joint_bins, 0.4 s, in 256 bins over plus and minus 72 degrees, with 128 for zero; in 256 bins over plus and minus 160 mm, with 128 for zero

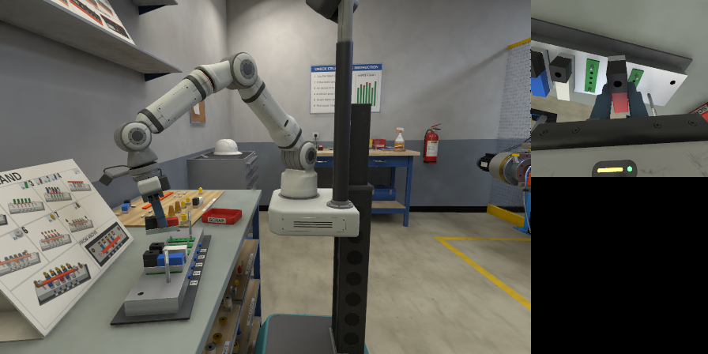R joints -48 41 85 5 66 17, 423 436 112, -19 -11 -98, 49 -87 0, 22. Torso joints 527. Base. Camera 89 1102 347, 9 -98 -18, -100 -9 -2

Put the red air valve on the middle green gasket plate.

122 129 131 136 120 158 22 128 128 128 128
